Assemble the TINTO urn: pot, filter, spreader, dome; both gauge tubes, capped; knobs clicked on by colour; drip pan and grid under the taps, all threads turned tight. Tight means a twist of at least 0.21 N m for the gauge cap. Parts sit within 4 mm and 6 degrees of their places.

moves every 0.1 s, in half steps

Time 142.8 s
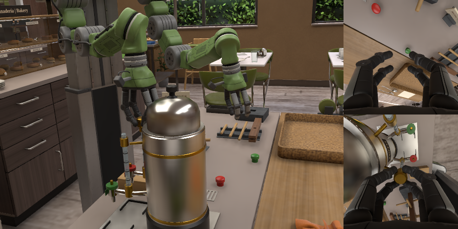C517 R474570484503600496417505556010t516485649i518511648m482510648r482490647e430521550 L553589550517598503482500598034t519525647i518475646m482475647r482525647e503546612

R500498503504606496500
R500498503504608496500
R501498501503608497500
R500498500503608497500t502508498i500497498m500498498r500503499
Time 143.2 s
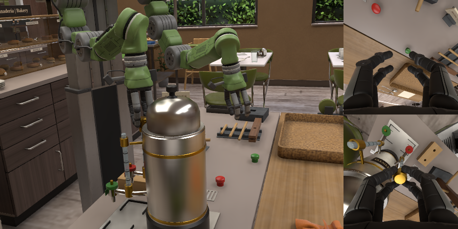C517 R474570484503600496470504595007t517486648i518509648m482509648r482490647e430525549 L553589550517598503482500598034t519525647i518475646m482475647r482525647e503546612

R499498501503608494500t503512496i500496497m500498496r500504498
R499498501503608494500t503514495i500495496m500497495r500505498
R500498503504608496500t501513495i500492495m500494495r500507497
R500498503504608496500t499507497i500491496m500492496r500509496
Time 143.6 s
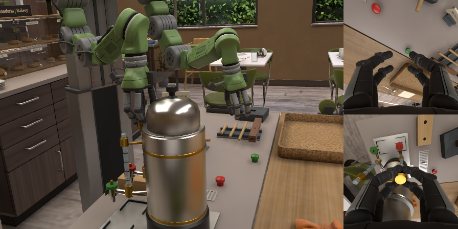C517 R474570484503600496555502584000t521497645i518510646m482510645r482490647e431529548 L553589549517598503482500598034t519525647i518475646m482475647r482525647e503546612

R500496503503608494500t496500499i500489496m500490497r500510495
R497496503504608496500
R499496501504608496500t497492503i500498501m500497502r500501500
R499496501504608496500t497488504i500497501m500496502r500503500e505510491
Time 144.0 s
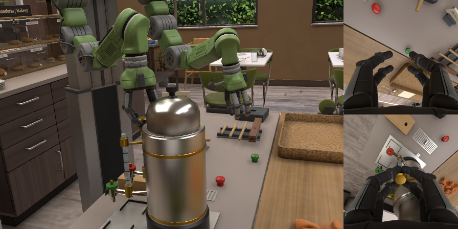C517 R474570484503600496598497521000t519494645i518509646m482510646r482490647e431533547 L553589549517598503482500598034t519525647i518475646m482475647r482525647e503546612

R497498503504606496500t496485504i500496501m500495501r500505499
R497500503504608496500t495486503m500493500r500508498e504508496
R496500504504608496500t497494501i500494498m500492498r500510496e503502497
R497500506504608496500t501506499i500493496m500492495r500511495e503502497
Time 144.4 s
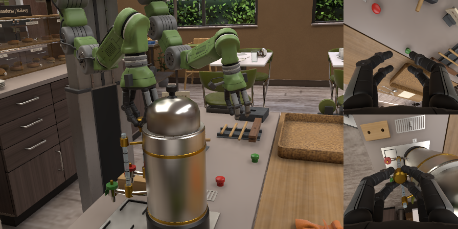C517 R474570483504600496584495446015t515479649i518509649m482507649r482492647e432534547 L553589549517598503482500598034t519525647i518475646m482475647r482525647e503546612

R497500506504608496500e503500497
R499500507504608496500e503498497
R499498507504608496500t504514495i500499498m500502498r500497500
R500498506504606496500t505520492r500494501e505508494
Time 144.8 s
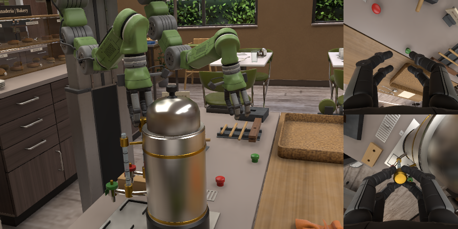C517 R473570483504600496522495403008t518485648i518509647m482509647r482495645e432535547 L553589549517598503482500598034t519525647i518475646m482475647r482525647e503546612

R502496507503596497500t504523490i500497497m500500499r500491503
R503496506503580497500t501520490i500495497m500498500r500486505
R503496506503548497500t497511494i500492497r500482506
R503496506501518499500t493501499i500490497m500497501r500481507
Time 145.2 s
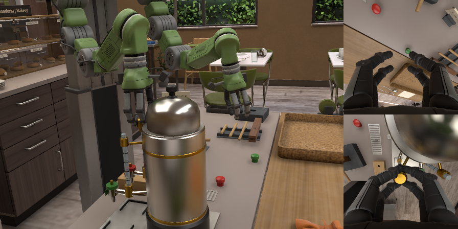C517 R473570483503600496469497405000t523500643i518511646m482510646r482495645e432537546 L553589549517598503482500598034t519525647i518475646m482475647r482525647e503546612

hold
R500498506t496477509i500497500m500498500r500509497
Rt496467510m500496498r500514495
Rt499476505i500506499m500505499r500503496
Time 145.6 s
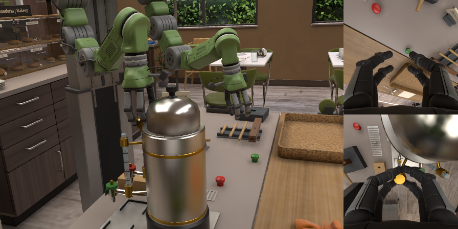C517 R474570483503600496466497406000t518496644i518510647m482511648r482484650e432536546 L553589549517598503482500598034t519525647i518475646m482475647r482525647e503546612

Rt500472502m500509499r500495497
Rt502497497i500511499m500512499r500490497
Rt502508498i500511499m500507500r500497498
Rt501513499i500503500m500499500r500502500
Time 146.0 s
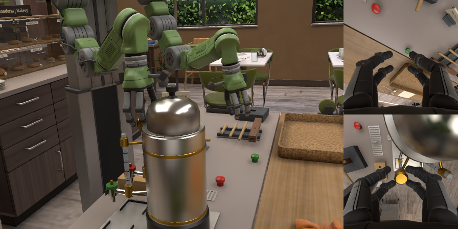C517 R474570484503600496466498406029t518474647i518520646m482521647r482480645e432537546 L553589550517598503482500598034t519525647i518475646m482475647r482525647e503546612

Ri500498500m500496500
Rt500504500i500495501m500496500
Rt500502500
hold
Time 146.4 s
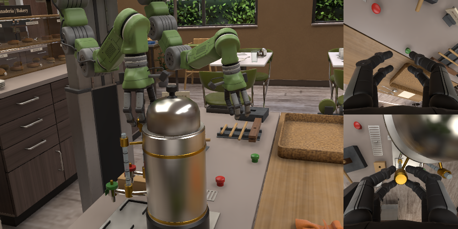C517 R474570484503600496466498406018t519483647i518517647m482517647r482483646e432537546 L553589549517598503482500598034t519525647i518475646m482475647r482525647e503546612

hold
hold
R499498501499480501500
R499498501499460501500
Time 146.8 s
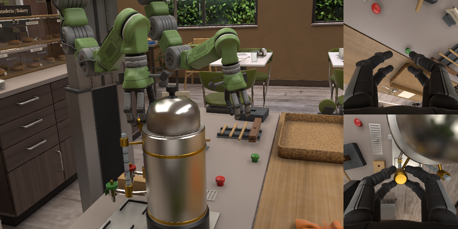C517 R474570484503600496475497403017t519484647i518517647m482516647r482483646e432537546 L553589549517598503482500598034t519525647i518475646m482475647r482525647e503546612

R500498503499444501500
R499498504497438503500
R499498504496440502500
R499498501497450500500
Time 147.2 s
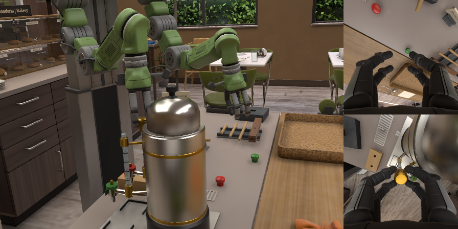C517 R474570484504600496517495402017t519484647i518517647m482516647r482483646e432535547 L553589549517598503482500598034t519525647i518475646m482475647r482525647e503546612

R499498501500470500500
hold
hold
hold
Rt500507500i500491500m500492500r500509501
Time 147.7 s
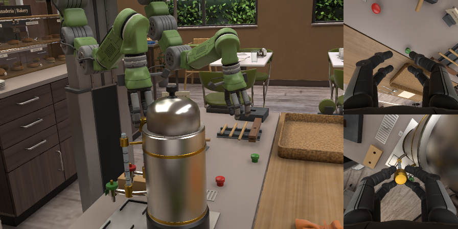C517 R474570484504600496526496404017t519484647i518517647m482516647r482483646e432535547 L553589549517598503482500598034t519525647i518475646m482475647r482525647e503546612

hold
Rt500505500r500507500
Rt500504499i500494498m500492498r500507498
Rt499506499i500491498m500489497r500511497
Rt499507498i500489496m500486495r500514495
Rt499507497i500487494m500484493r500516493
Ri500485493m500482492r500518491
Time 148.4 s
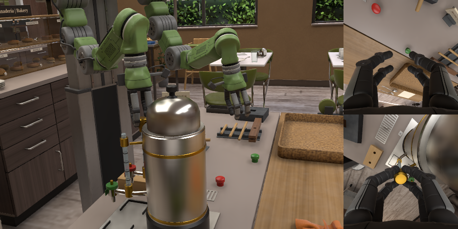C517 R474570484504600496526496403003t519491647i518510647m482509647r482490648e432535547 L553589549517598503482500598034t519525647i518475646m482475647r482525647e503546612

Rt499506496i500484492m500482491r500519490
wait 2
Rt500500501i500498499m500501500r500502499
R500496506500504500500t499500501m500502500r500503499
R500496506500520500500t499501501i500496499r500504499e504498498
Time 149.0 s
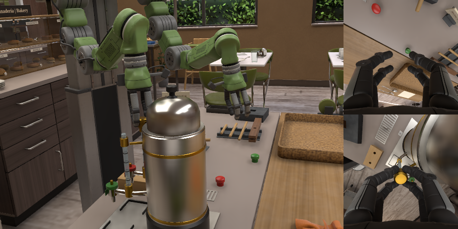C517 R474570484504600497523496403006t519489647i518511647m482510647r482490647e432535547 L553589549517598503482500598034t519525647i518475646m482475647r482525647e503546612

R500498503500542500500t498503500i500493498r500507499
R500498503501560499500t498503499i500490497m500497500r500508498
R500498503503568497500t499505497i500489496m500494498r500508497
R500498503501566496500
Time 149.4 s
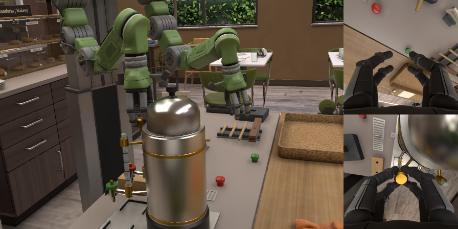C517 R474570484503600496487497401004t517489648i518508647m482511648r482493647e432536546 L553589550517598503482500598034t519525647i518475646m482475647r482525647e503546612

R500498503500556497500t502503498i500499499r500498499
R500498503500534500500t502504497m500492497r500496499
Rt502506496i500500498m500490496r500495499
Rt501507497m500489496r500495500
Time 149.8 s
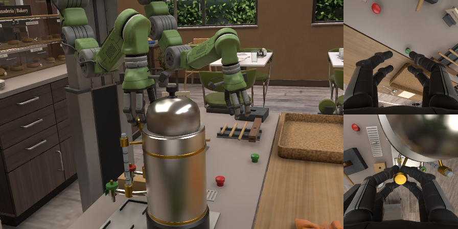C517 R474571483502600496461497408001t520490645i518507646m482509647r482491645e433537546 L553589549517598503482500598034t519525647i518475646m482475647r482525647e503546612

Rt499507498m500488496r500496501
Rt497505500i500501501r500498503
Rt499495499i500512499m500502497r500489500
Rt500490498i500512498m500509498r500488498
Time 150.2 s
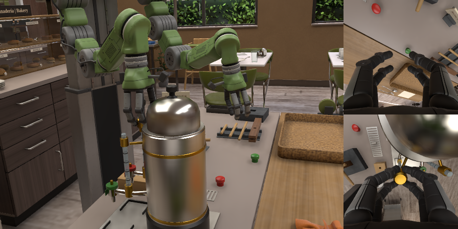C517 R474570483503600496461497408003t520492646i518511646m482510647r482487647e433537546 L553589549517598503482500598034t519525647i518475646m482475647r482525647e503546612

Rt501486496i500512497m500512497r500488497
Rt501490498i500506499m500514498r500497498
Rt500500502i500499502m500505501r500503501
R499498501t499504503i500496503m500498502r500505502
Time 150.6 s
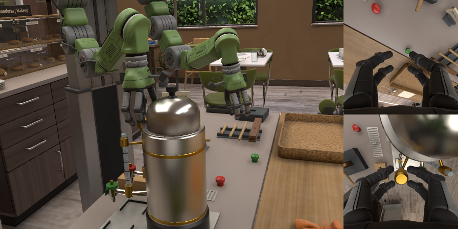C517 R474570484503600496461497408024t520481644i518520645m482522645r482480645e433537546 L553589550517598503482500598034t519525647i518475646m482475647r482525647e503546612

Rt498505503m500494502r500505502
Ri500497501
Rt499501501
hold
hold
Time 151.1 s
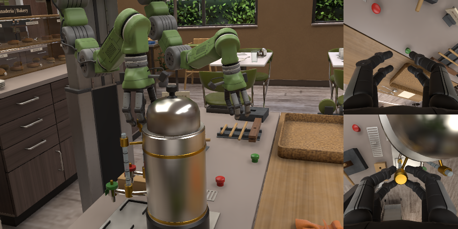C517 R474570484503600496461497408017t518484647i518517646m482517646r482484646e432537546 L553589549517598503482500598034t519525647i518475646m482475647r482525647e503546612

R500498503499476499500
R500498503499448501500e497488503 Le503500497
R497498503497428503500
R497498503497420503500
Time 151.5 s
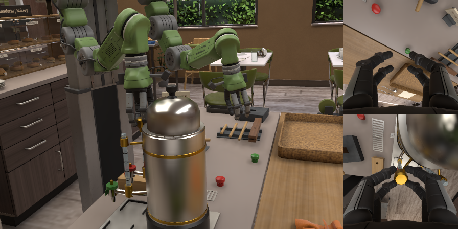C517 R474570484503600496484497401016t518484647i518517646m482517646r482484646e432535547 L553589550517598503482500598034t519525647i518475646m482475647r482525647e503546612

R499498501497426503500
R499498501497438503500
R500498503499462501500
hold
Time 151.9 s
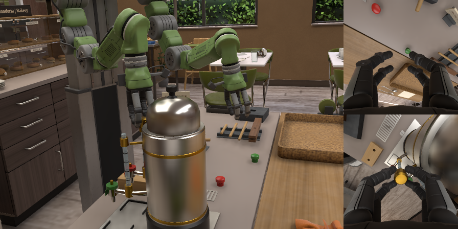C517 R474570484503600496535495406016t518484647i518517646m482517646r482484646e432534547 L553589550517598503482500598034t519525647i518475646m482475647r482525647e503546612

hold
hold
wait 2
R497496503
hold
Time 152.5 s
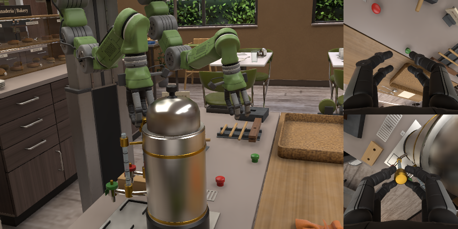C517 R474570484503600496535495407016t518484647i518517646m482517646r482484646e432534547 L553589549517598503482500598034t519525647i518475646m482475647r482525647e503546612

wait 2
Rt500506500i500491500m500491500r500508500
hold
Ri500493500m500493500
Rt500505500i500492499m500493500r500505500
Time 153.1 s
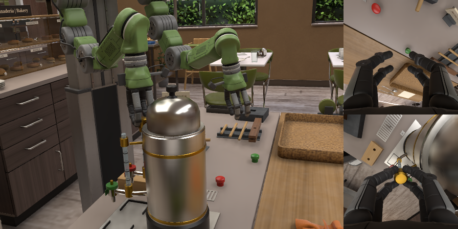C517 R474570484503600496535495407007t519488647i518512647m482511647r482489647e431534547 L553589549517598503482500598034t519525647i518475646m482475647r482525647e503546612

Rt500507499i500489498m500490498r500507499
Rt500508498i500487496m500488497r500510498
Rt499508497i500485494m500487495r500512497
Rt499507496i500484492m500487494r500514495
Rt498506495m500487492r500515493
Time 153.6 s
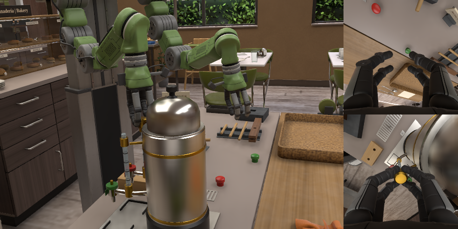C517 R474570484503600496535495407002t519491647i518509648m482508648r482490648e432534547 L553589549517598503482500598034t519525647i518475646m482475647r482525647e503546612

hold
hold
Rt500499501i500498498m500500499r500502498
R499498504500502500500t500499502r500503497
R499498504501524499500t500499503i500496497m500499500r500504496
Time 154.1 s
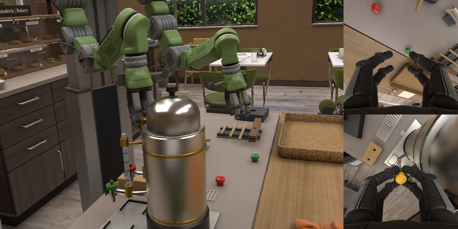C517 R474570484503600496533495406005t519490647i518511647m482510647r482490646e432534547 L553589549517598503482500598034t519525647i518475646m482475647r482525647e503546612

R500498503501550499500i500493496m500496500r500506496
R499498501501572496500t499501500i500491496m500493499r500507497
R500498503501582496500t499503498i500491497m500490498r500507499
R499498504503578497500t500503497i500501502m500497499r500499503
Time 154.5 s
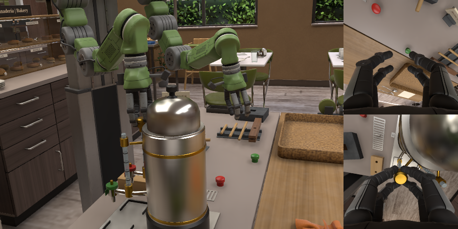C517 R474570484503600496489496401004t518488649i518508646m482510648r482493645e432536546 L553589549517598503482500598034t519525647i518475646m482475647r482525647e503546612

R500498503503566497500t500505495m500495497r500498504
R500500503500540497500t500507493i500501502m500493495r500497504
R499500501500518497500t500508493m500492494r500495504
Rt500508495i500501501m500490493r500492504
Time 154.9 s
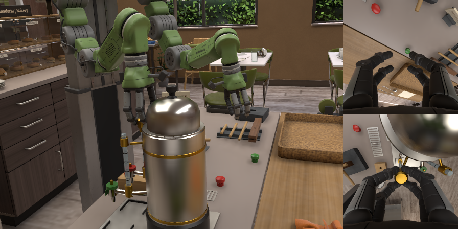C517 R474570484503600496461498408002t519490644i518508648m482510647r482495647e433537546 L553589550517598503482500598034t519525647i518475646m482475647r482525647e503546612

Rt499508499i500501500m500488494r500489504
hold
Rt500497499i500509500m500510500r500489500
Rt500495497i500514500m500514500r500488499
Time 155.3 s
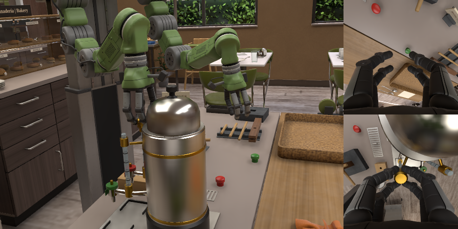C517 R474570484503600496460498408006t519489644i518511647m482512645r482490647e432537546 L553589550517598503482500598034t519525647i518475646m482475647r482525647e503546612

Rt500495495i500514499m500513498r500488498
Ri500512500m500509499r500488498
Rt500499501i500500501m500499501r500498500
Rt500500504i500495500m500495502r500502501
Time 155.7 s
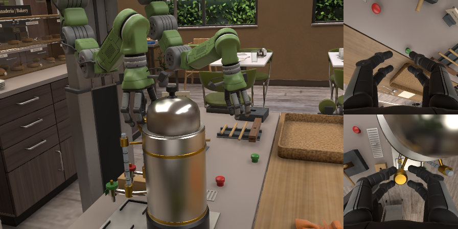C517 R474570484504600496459498409022t519485641i518524647m482522644r482479645e432538546 L553589549517598503482500598034t519525647i518475646m482475647r482525647e503546612

Rt500500505i500493500m500494502r500505502
Rt499499503i500495499
R500498503r500502500
hold
hold
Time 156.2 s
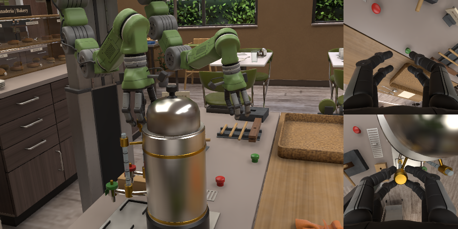C517 R474570484504600496459498409016t518484646i518516647m482517646r482484646e432538546 L553589549517598503482500598034t519525647i518475646m482475647r482525647e503546612

hold
R499486504t500494500i500505499m500505500r500495500 L503508506e504512498
R499472504t500491500i500509499m500509500r500491500 L509524511
R499454513500496500500i500508500 L521546519
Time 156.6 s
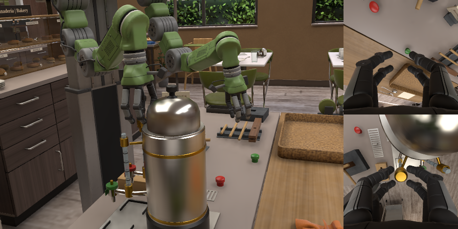C517 R474567484504600496459498409029t518477646i518522646m482522646r482478646e432537546 L554592550517598503482500598034t519525647i518475646m482475647r482525647e503548612

R500440524500490500500 L529564527
R501438550499478501500 L535582532
R501442569500468503500 L540590537
R510462572501464501500 L540592537
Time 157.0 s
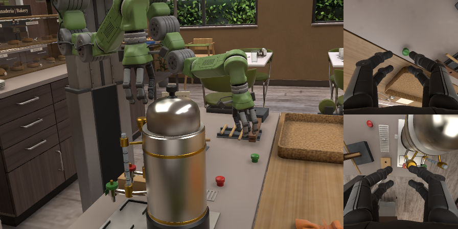C517 R474555494504600496476497403033t518475646i518525646m482525646r482475646e430525552 L562610557517599504482499598034t519525647i518475646m482475647r482525647e505551616

R524486557501464501500 L540592537499502499500
R540518534501464501500 L538588532
R553544516501464501500 L534578528
R558558505503466500500 L525556520
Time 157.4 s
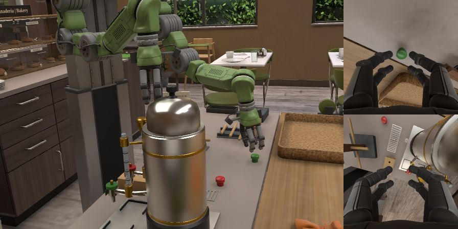C517 R483560501503600498502498400033t518475646i518525646m482525646r482475646e432526556 L570627563517599504483499599034t519525647i518475646m482475647r482525647e509550618

R554558501501470499500e529526489 L513534512
R540542501500478500500e522520491 L505514507e503500500
R523524505499486499500e515514495
R509508502e506508497
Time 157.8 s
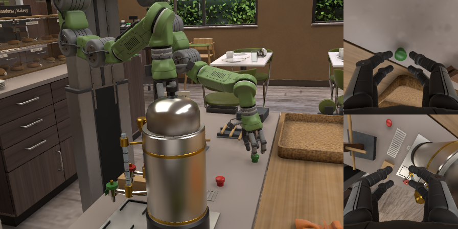C517 R491568501503600499516498401033t518475646i518525646m482525646r482475646e437530554 L571630564517598503483500599034t519525647i518475646m482475647r482525647e510551618

R500504503e501504499 L497498503
Re503500497
hold
hold
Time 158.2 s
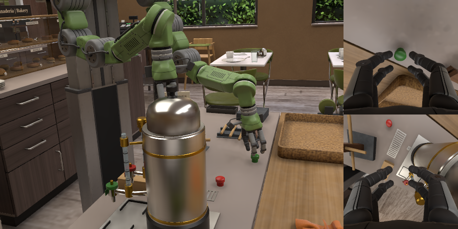C517 R491569501504600499516498401033t518475646i518525646m482525646r482475646e437530554 L571630564517598503483500599034t519525647i518475646m482475647r482525647e510551618

hold
R497498500
hold
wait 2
L499512501
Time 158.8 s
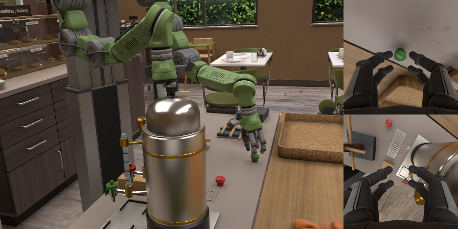C517 R491569500504600499516498401033t518475646i518525646m482525646r482475646e437530554 L571630564517598503483500599034t519525647i518475646m482475647r482525647e510551618

R499500501 L497524500
L497530500499500501500
L499526501
L499516504
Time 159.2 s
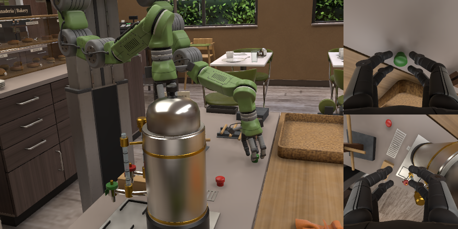C517 R491569500504600499516498401033t518475646i518525646m482525646r482475646e437531554 L571636564517599503483500599034t519525647i518475646m482475647r482525647e511549616

L499504501
hold
hold
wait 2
Lt500495500i500505500m500505500r500494500
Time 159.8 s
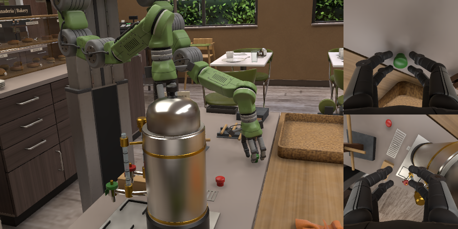C517 R491569500504600499516498401033t518475646i518525646m482525646r482475646e437531554 L571637564517599503483500599034t519525647i518475646m482475647r482525647e512549616

hold
Lt500495500m500505500r500494500
Lt500495500i500505500m500505500r500494500
Lt500495500m500505500r500494500
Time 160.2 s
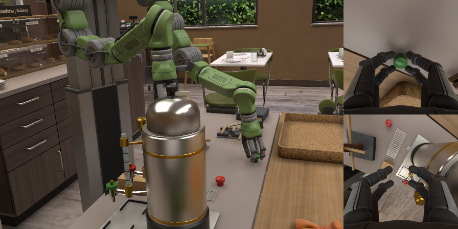C517 R491569500504600499516498401033t518475646i518525646m482525646r482475646e437531554 L571637564517599503483500599020t519517647i518481646m482482647r482517647e512549616

Lt500495500i500505500m500505500r500494500
Lt500495500i500505500m500505500r500494499
Lt500495500i500505500m500505500r500494499
Lt500497500i500502500m500503500r500499500
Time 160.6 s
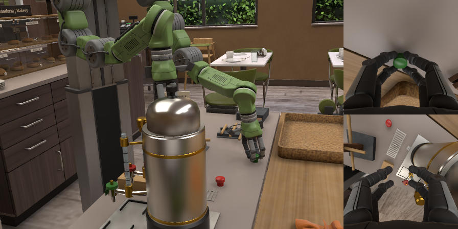C517 R491569500504600499516498401033t518475646i518525646m482525646r482475646e437531554 L571637564517599503483500599011t519512647i518485647m482486647r482512647e512549616

Lt500495497i500509496m500509496r500491496
Lt500489494i500518492m500518491r500482491
Lt500484492i500524488m500524487r500475487
R502502504500496500500 L499492501i500522489m500522489r500478488
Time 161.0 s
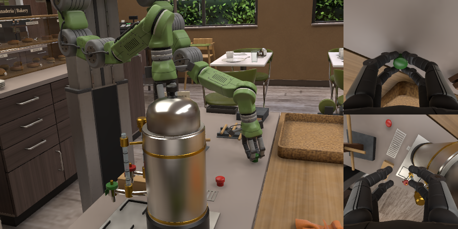C517 R491569500504600499516498401033t518475646i518525646m482525646r482475646e437531554 L571637564517599503483500599005t519509645i518488645m482490645r482509645e512549616

R510510507500490500500 L499482501m500520490
R525522512500482500500 L496466502t499487494r500479489
R539536517500472500500 L493448502
R548546519500464500500 L484434499500502500500
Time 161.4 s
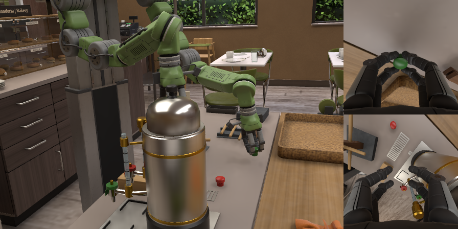C517 R497575503503600500532499405033t518475646i518525646m482525646r482475646e440532554 L570629564517599502483501599005t519509645i518488645m482490645r482508645e509551618

R553548522500460500500 L472424496
R553548522500460500500 L457416493500504500500
R550548522500462500500 L449414494
R542542519499468499500 L444412492503504500500
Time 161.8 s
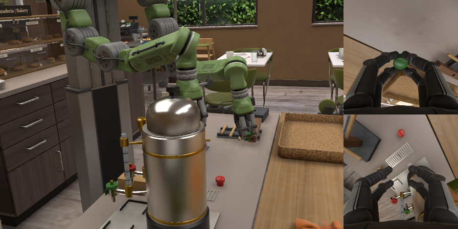C517 R509585507502600501557500418033t518475646i518525646m482525646r482475646e446534553 L562612562518598501486501599005t519509645i518488645m482490645r482508645e503555622

R530530514499476499500 L443414491503504500500
R516516509499486499500 L446418491501504501500
R506506503 L450424492501504501500
L462440495
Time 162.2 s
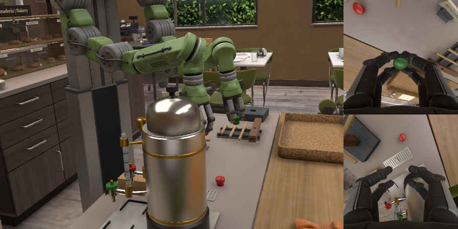C517 R512589508502600501564499423033t518475646i518525646m482525646r482475646e449535553 L551595560518598501489501599005t519509645i518488645m482490645r482508645e499555622

R499498501 L474458495501502501500
L486478498
L493490499
hold
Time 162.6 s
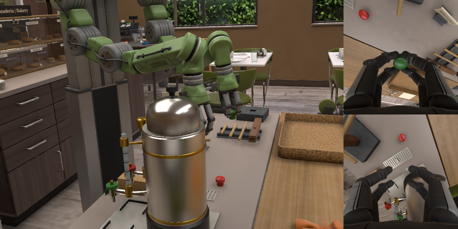C517 R512589508503600501564499423033t518475646i518525646m482525646r482475646e449535553 L549591560517598502489500599005t519509645i518488645m482490645r482508645e498554621

hold
B499502502
B497507510
B494515521
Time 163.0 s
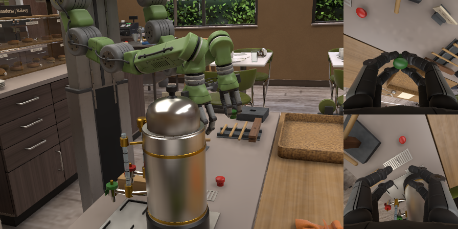C517 R515589510503600501565499424033t518475646i518525646m482525646r482475646e450535555 L550591563517598503488500599005t519509645i518488645m482490645r482508645e499554623

B490524532
B486532542
B483539552
B480545561
